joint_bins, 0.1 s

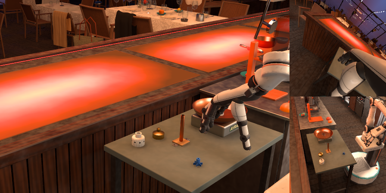R joints -81 -15 112 -66 95 59, 250 378 1110, 0 0 -100, 100 0 0, 136, tips 21 -16 175, 30 148 177, 6 149 178, -18 150 173, -40 147 146. Torso joints 440. Base. Camera -374 1386 1673, 65 -67 -36, -70 -71 3

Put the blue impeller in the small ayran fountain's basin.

128 128 128 128 128 128 255 128 128 128 128 128 128 128 128 128 128 128 128 128 128 128 128 130 120 131
